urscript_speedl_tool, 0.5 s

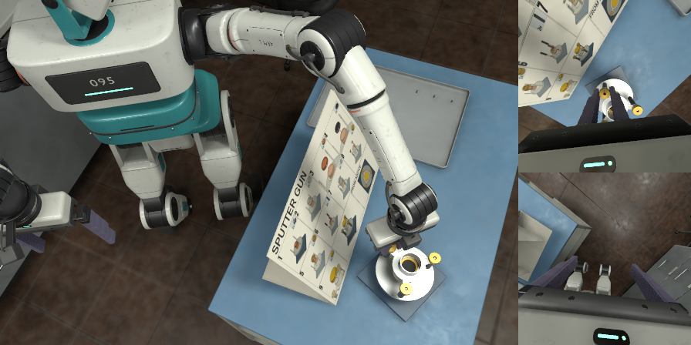R -441 770 253, 0 100 0, -100 0 -9, 128. L 179 991 287, 0 100 0, 93 0 36, 24. Base. Camera 1127, -10 89 44, 99 12 0

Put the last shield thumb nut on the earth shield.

speedl(in_tool([0.000, 0.000, 0.000, 0.00, 0.00, 0.00]), a=5) # right
rq_move(0) # right
speedl(in_tool([0.000, 0.001, 0.002, -0.01, 0.00, 1.10]), a=5) # left
rq_move(255) # left
set_base([0.000, 0.000, 0.000])
